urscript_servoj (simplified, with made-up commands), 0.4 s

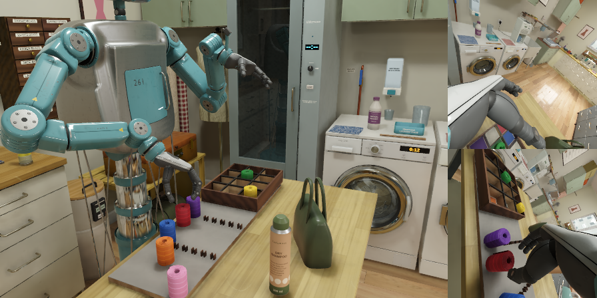R joints 23 55 -61 124 5 -57 34, 385 -214 101, 23 -23 -95, 81 58 5, 47, tips 15 16 124, 21 77 125, 5 78 125. L joints 32 22 -23 143 7 -110 124, 464 165 394, 67 -59 -45, -48 -81 35, 96, tips 15 12 123, 21 -106 124, 4 -106 125. Torso joints 410. Base. Camera 922 -1004 551, -43 85 -31, 90 44 -2
right: servoj([0.4061, 0.9686, -1.0710, 2.1717, 0.0841, -0.9893, 0.5963])
right: rq_move(130)
right: set_thumb([0.015, 0.016, 0.124])
right: set_index([0.021, 0.077, 0.125])
right: set_middle([0.005, 0.078, 0.125])
left: servoj([0.5532, 0.3783, -0.4080, 2.5009, 0.1184, -1.9190, 2.1704])
left: rq_move(0)
left: set_thumb([0.015, 0.012, 0.123])
left: set_index([0.021, -0.106, 0.124])
left: set_middle([0.004, -0.106, 0.125])
set_torso([0.410])
set_base([0.000, 0.000, 0.0000])

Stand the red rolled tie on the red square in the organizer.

right: servoj([0.3631, 0.9329, -1.0809, 2.0816, 0.0189, -0.9188, 0.6123])
right: rq_move(129)
right: set_thumb([0.015, 0.015, 0.124])
right: set_index([0.021, 0.078, 0.125])
set_base([0.000, 0.000, -0.0001])
